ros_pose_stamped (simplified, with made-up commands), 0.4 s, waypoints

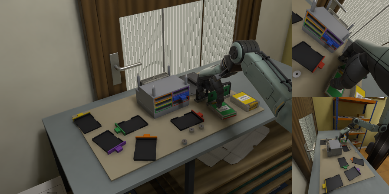R 510 29 75, 3 -7 -100, 97 25 2, 50, tips 19 9 149, 20 103 150, 7 52 89, -14 49 80. Base. Camera -286 491 654, 82 -22 -53, -29 -96 -6
pose: {position: {x: 0.5100, y: 0.0285, z: 0.0748}, orientation: {x: 0.612, y: 0.790, z: -0.016, w: 0.034}}
gripper: {position: 0.0496}
thumb: {thumb_x: 0.0195, thumb_y: 0.0090, thumb_z: 0.1486}
index: {index_x: 0.0196, index_y: 0.1031, index_z: 0.1499}
middle: {middle_x: 0.0074, middle_y: 0.0522, middle_z: 0.0893}
ring: {ring_x: -0.0136, ring_y: 0.0487, ring_z: 0.0795}
base: {forward: 0.0000, left: 0.0000, turn_left: 0.000}

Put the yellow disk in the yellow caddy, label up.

pose: {position: {x: 0.5053, y: 0.0026, z: 0.0725}, orientation: {x: 0.434, y: 0.896, z: -0.034, w: 0.088}}
gripper: {position: 0.0498}
thumb: {thumb_x: 0.0192, thumb_y: 0.0093, thumb_z: 0.1483}
index: {index_x: 0.0196, index_y: 0.1033, index_z: 0.1499}
middle: {middle_x: 0.0074, middle_y: 0.0522, middle_z: 0.0894}
ring: {ring_x: -0.0136, ring_y: 0.0488, ring_z: 0.0788}
base: {forward: 0.0002, left: 0.0000, turn_left: 0.000}
